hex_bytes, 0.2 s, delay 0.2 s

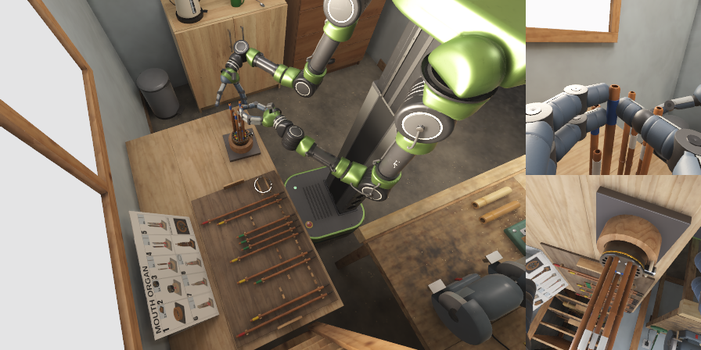R -154 975 872, 1 73 -68, 82 39 43, 126, tips 0 -75 146, 12 74 147, -12 74 147. L -80 842 713, -95 -1 30, 30 0 95, 3, tips 0 10 145, 12 -11 146, -12 -11 146. Base. Camera 1911, 0 90 45, 100 0 0

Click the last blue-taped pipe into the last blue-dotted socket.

8008008008008008000008008008008008008008008008007FC804805800800800FFF800800800800800800800800800800800800
